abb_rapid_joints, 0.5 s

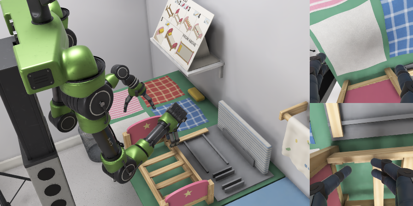R joints -24 4 98 37 -84 116, 451 19 101, 0 2 -100, 0 -100 -2, 36, tips 0 -27 145, 12 26 147, -12 26 146. L joints 16 -17 129 25 -80 142, 394 261 159, 0 0 -100, 90 -43 0, 126, tips 0 75 145, 12 -74 147, -12 -74 147. Torso joints 688. Base. Camera -46 -1121 1292, 28 74 -61, 91 -41 -8
T_ROB_R: MoveAbsJ [-24.0,3.9,97.9,37.2,-84.1,115.8], vmax, fine, tool0;
T_ROB_R: g_MoveTo 36.0;
T_ROB_R: Set_thumb [0.0,-27.2,145.0];
T_ROB_R: Set_index [11.5,25.9,146.5];
T_ROB_R: Set_middle [-11.5,26.1,146.3];
T_ROB_L: MoveAbsJ [15.5,-16.9,128.5,25.2,-80.3,142.0], vmax, fine, tool0;
T_ROB_L: g_MoveTo 126.1;
T_ROB_L: Set_thumb [0.0,75.2,145.4];
T_ROB_L: Set_index [11.5,-74.1,146.5];
T_ROB_L: Set_middle [-11.5,-74.1,146.5];
Set_torso [688.0];
Set_base [0.0,0.0,0.0];

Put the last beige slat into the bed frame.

T_ROB_R: MoveAbsJ [-23.2,20.1,73.8,39.8,-77.6,109.8], vmax, fine, tool0;
T_ROB_R: g_MoveTo 36.2;
T_ROB_R: Set_thumb [0.0,-26.4,145.0];
T_ROB_R: Set_index [11.5,26.0,146.5];
T_ROB_R: Set_middle [-11.5,26.2,146.3];
T_ROB_L: MoveAbsJ [15.6,-17.0,128.6,25.2,-80.3,142.0], vmax, fine, tool0;
Set_base [-0.1,0.0,0.0];
